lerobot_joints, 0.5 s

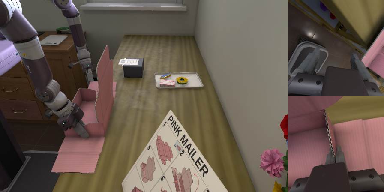R joints -4 39 51 84 2 -19 -1, 475 -165 800, 42 1 -91, 3 -100 0, 6. L joints 37 48 60 68 75 36 -83, 374 268 756, 27 -50 -82, 37 -73 57, 84. Torso joints 757. Base. Camera 747 -734 1383, -5 82 -57, 100 6 -1
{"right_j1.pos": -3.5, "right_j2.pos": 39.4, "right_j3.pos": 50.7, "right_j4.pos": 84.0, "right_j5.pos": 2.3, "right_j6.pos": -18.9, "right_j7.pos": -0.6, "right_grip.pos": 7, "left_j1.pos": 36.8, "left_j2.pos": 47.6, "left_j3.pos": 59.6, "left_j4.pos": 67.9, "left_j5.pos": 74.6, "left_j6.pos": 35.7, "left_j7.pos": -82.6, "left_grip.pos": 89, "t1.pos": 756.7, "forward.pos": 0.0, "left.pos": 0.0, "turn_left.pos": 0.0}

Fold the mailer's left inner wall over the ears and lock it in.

{"right_j1.pos": -3.9, "right_j2.pos": 40.5, "right_j3.pos": 51.2, "right_j4.pos": 83.3, "right_j5.pos": 2.8, "right_j6.pos": -20.3, "right_j7.pos": -0.7, "right_grip.pos": 0, "left_j1.pos": 28.3, "left_j2.pos": 28.2, "left_j3.pos": 59.7, "left_j4.pos": 83.5, "left_j5.pos": 73.1, "left_j6.pos": 36.2, "left_j7.pos": -76.2, "left_grip.pos": 90, "t1.pos": 755.6, "forward.pos": 0.1, "left.pos": 0.0, "turn_left.pos": 0.0}
